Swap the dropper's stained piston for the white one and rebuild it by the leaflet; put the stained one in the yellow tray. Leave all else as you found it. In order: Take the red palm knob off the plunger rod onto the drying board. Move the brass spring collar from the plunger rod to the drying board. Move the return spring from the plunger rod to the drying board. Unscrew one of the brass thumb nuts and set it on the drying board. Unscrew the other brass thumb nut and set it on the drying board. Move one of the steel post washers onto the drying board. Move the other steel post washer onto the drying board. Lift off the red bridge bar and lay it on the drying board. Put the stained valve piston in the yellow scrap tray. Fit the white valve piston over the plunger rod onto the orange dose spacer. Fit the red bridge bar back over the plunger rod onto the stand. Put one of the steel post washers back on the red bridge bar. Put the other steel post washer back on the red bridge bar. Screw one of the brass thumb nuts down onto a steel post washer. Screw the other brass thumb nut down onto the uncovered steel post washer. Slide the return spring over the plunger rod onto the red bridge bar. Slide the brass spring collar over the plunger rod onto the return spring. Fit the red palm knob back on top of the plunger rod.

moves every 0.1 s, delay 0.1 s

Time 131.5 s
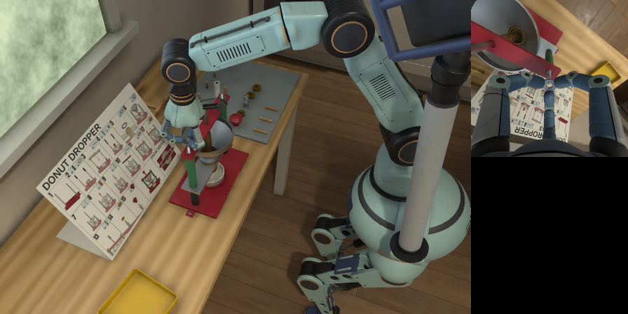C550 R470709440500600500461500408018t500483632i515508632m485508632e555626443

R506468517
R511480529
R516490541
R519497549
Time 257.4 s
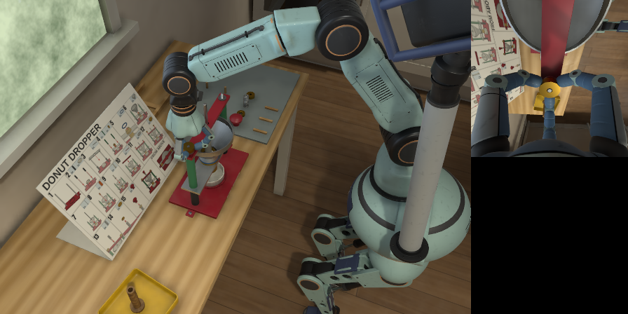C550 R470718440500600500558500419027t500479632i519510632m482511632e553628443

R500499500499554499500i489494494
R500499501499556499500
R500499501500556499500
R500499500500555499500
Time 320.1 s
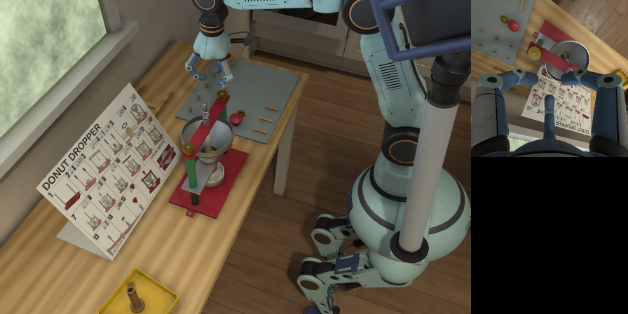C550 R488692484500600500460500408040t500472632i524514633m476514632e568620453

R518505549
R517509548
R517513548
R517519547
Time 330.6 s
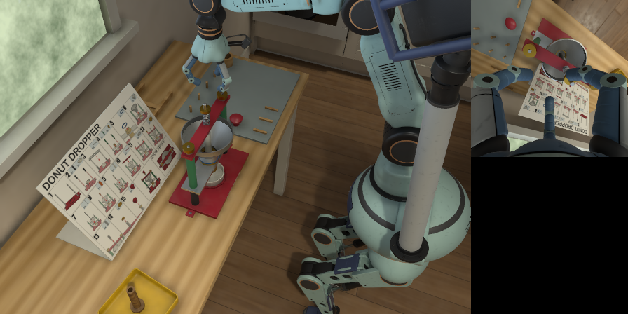C550 R487693481500600500461500408058t500463638i532518638m468519638e568620452

R517504550
R516509549
R517516548
R515524543
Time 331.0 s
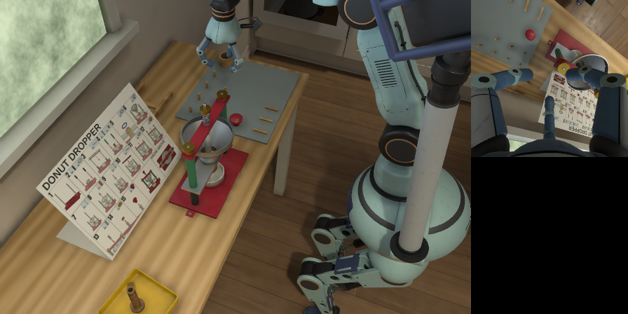C550 R495695503500600499461499408058t500463638i532518638m468519638e569621459

R514532539
R511538531
R509545525
R505549516
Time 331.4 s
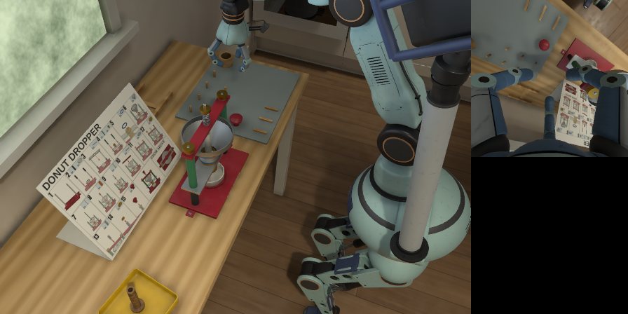C550 R500711519500600499461499408058t500463638i532518638m468519638e566624466

R503551510
R502553505
R501553502
R500553500
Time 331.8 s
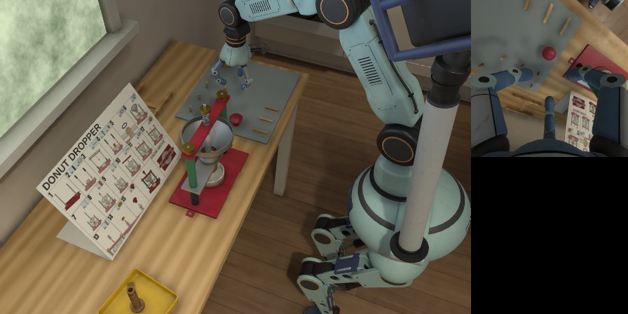C550 R502730523500600499461500408058t500463638i532518638m468519638e561630472

R500553499
R500550500
R500548500
R500537500
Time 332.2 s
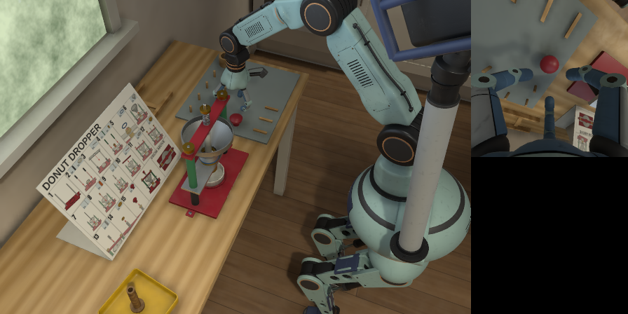C550 R502756523500600500461500408058t500463638i532518638m468519638e554638478

R500525500
R501512500
hold
hold
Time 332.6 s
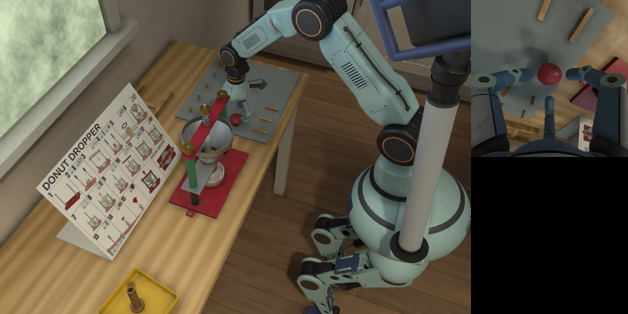C550 R502765523500600500461500408058t500463638i532518638m468519638e550644481

hold
R500509499
R500519498
R500522499
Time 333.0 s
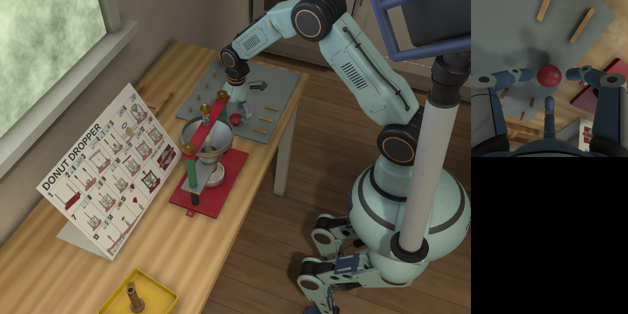C550 R502767523500600500461500408058t500463638i532518638m468519638e549644481

R500519500
R500512500
hold
hold
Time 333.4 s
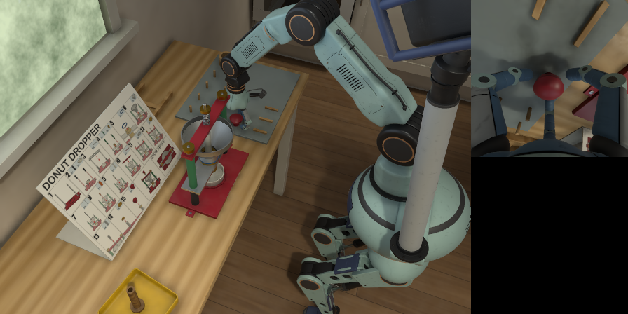C550 R502775522500600500461500408058t500463638i532518638m468519638e547649483

Rt500502498i495498494m504497494
Rt500505494
Ri495498495m504497495
Ri496497499m504498499
Rt500501499i496497500m504498500
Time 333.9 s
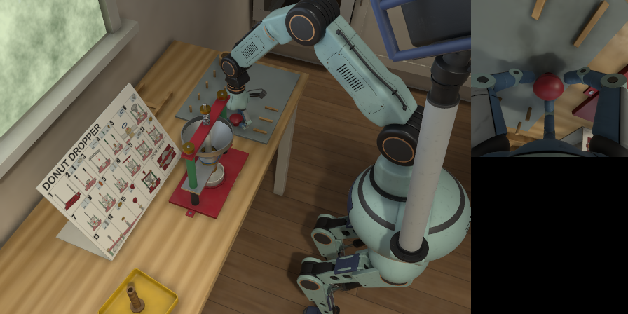C550 R502775522500600500461500408049t500467634i527516632m472516633e547649483

Rt500501500m505498500
Rt500502500i496498500m505498500
Rt500503500i499500500m501500500
Rt500504499i493496496m507496496
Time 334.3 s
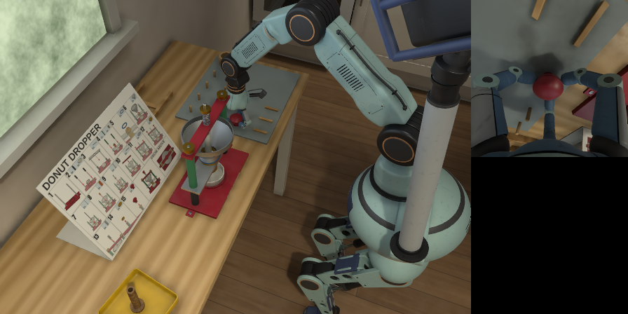C550 R502775522500600500461500408043t500468633i524514633m475514633e547649483

Rt500515493i480489486m520488485
Rt500524487i470483474m530483473
Rt500526484i469483472m531482471
Rm531483473
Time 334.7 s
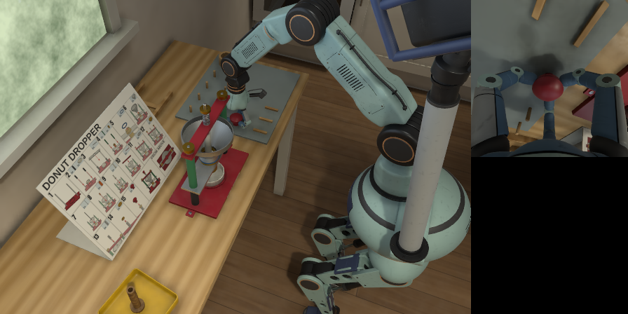C550 R502775522500600500461500408038t500471632i522512631m478512631e547649483

Ri470483474m530483475
Rm530484475
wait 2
R500491500
R500480500
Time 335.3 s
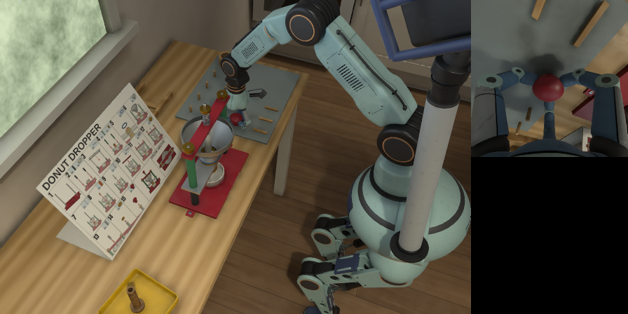C550 R502775522500600500461500408037t500471632i522513630m478512630e547649483

R500466500
R500456500
R500450500
R500447500
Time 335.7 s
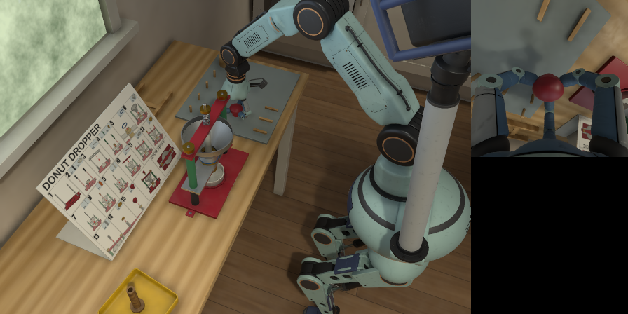C550 R502761522500600500461500408037t500471632i522513630m478512630e551641480

R500447500
R500447500
R500448500
R500448500t500525483i470483475m530484476
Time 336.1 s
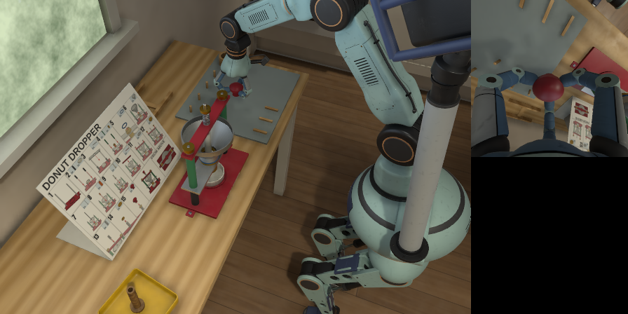C550 R502737522500600500461500408037t500471632i522513630m478512630e559631473

R499447499
R499448497
R497448493
R495449487
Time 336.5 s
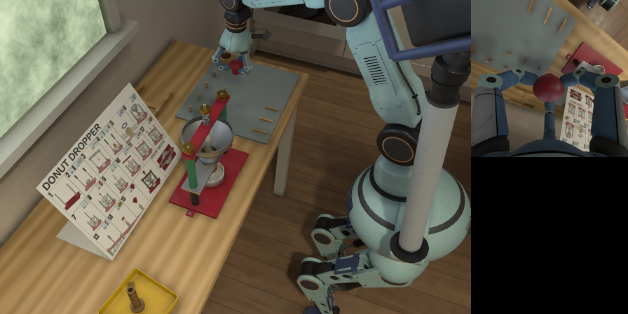C550 R502717522500600500461500408037t500472632i522513630m478513630e565625468

R492454479
R489460471
R486468463
R484476456
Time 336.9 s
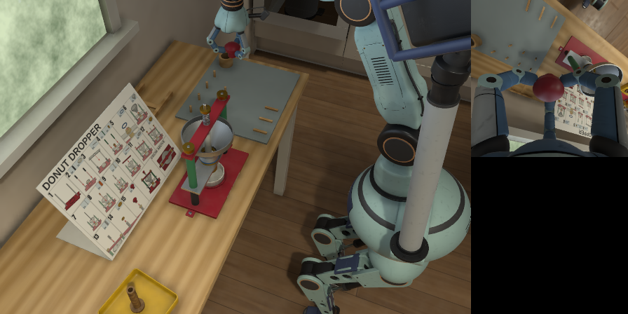C550 R499694513500600500461500408037t500472632i522513630m478513630e569622463

R483486452
R482493451
R482497451
R483499451
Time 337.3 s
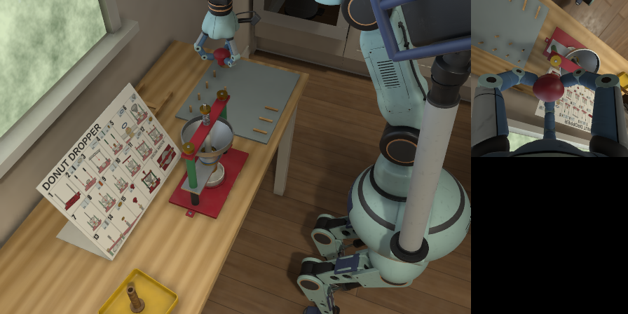C550 R491687492500600501461501408037t500472632i522513630m478513630e569620456

R483500451
R484500455
R487500466
R492500477
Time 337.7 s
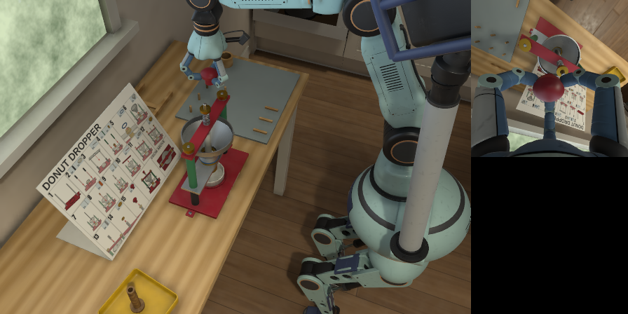C550 R483686472500600501461501408037t500472632i522513630m478513630e567620451

R496500489t500524482m530483477
hold
hold
R500500500499500500500
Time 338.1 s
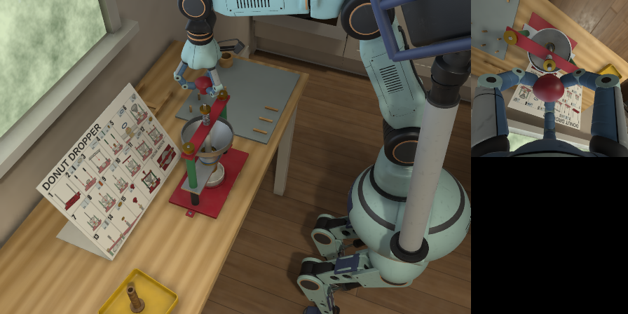C550 R481686466500600501461501408037t500472632i522513630m478513631e566620449

hold
hold
R500506500
R500513500
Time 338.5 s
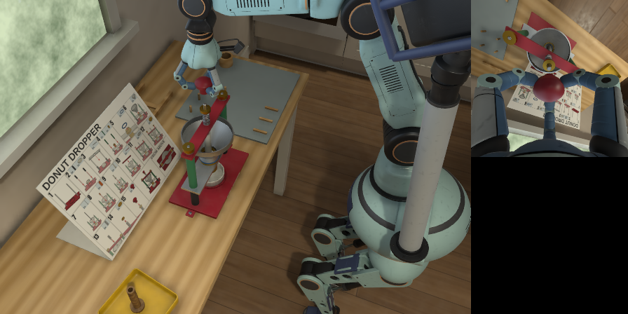C550 R481687465500600500461500408037t500472631i522514630m478513631e566620449

R500519500
R500522500
R500518500
R500512500
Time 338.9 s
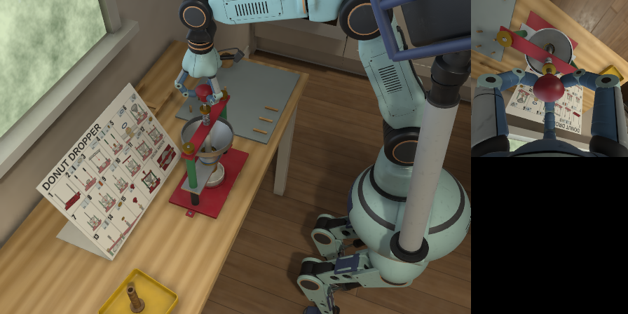C550 R481693465500600500461500408037t500472631i522514630m478513631e565621450

R501510500
R500509500
R500505500
hold
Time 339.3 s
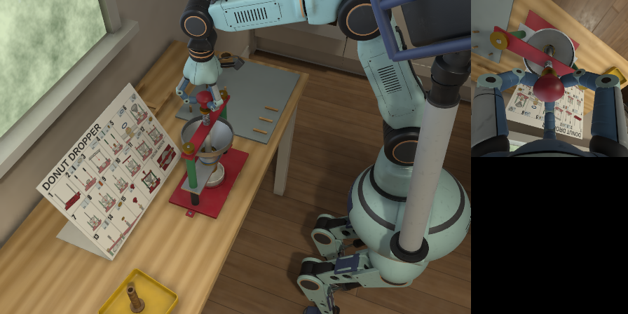C550 R481699465500600500461500408037t500472631i522514630m478513631e565621450

hold
R500503500
R500506500
R500508500
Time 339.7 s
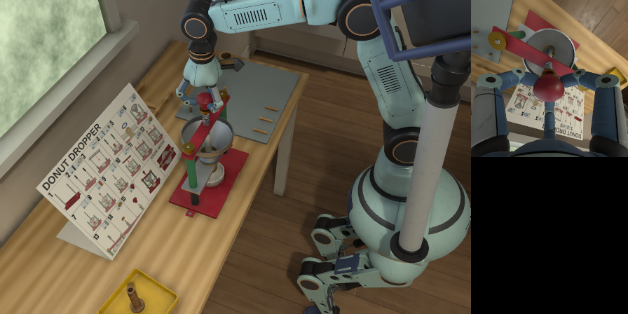C550 R481700465500600500461500408037t500472631i522514630m478513631e565621450

R500508500m531484476
R500511500
R500514500
Rt500522489i470481475m530481474
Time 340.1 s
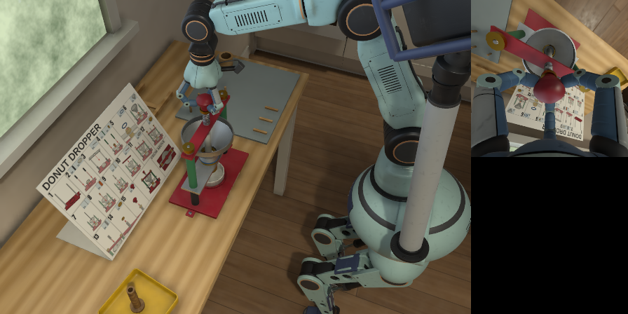C550 R481701465499600500461500408036t500473629i522514630m478514630e564621450

hold
hold
R500507500
R500501500
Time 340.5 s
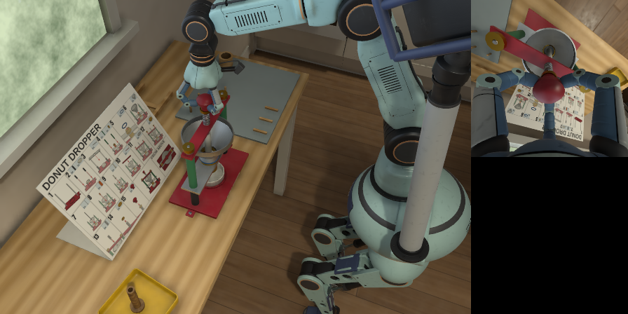C550 R481702465499600500461500408036t500472629i522513629m478513629e564621450

R500497500
R500493500
R500493500
Rt500525486i470483474
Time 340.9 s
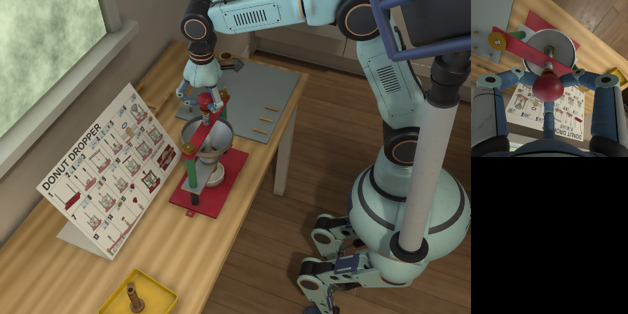C550 R481700465500600500461500408037t500471631i522513630m478512630e565621450

hold
hold
R500503499
R500506499
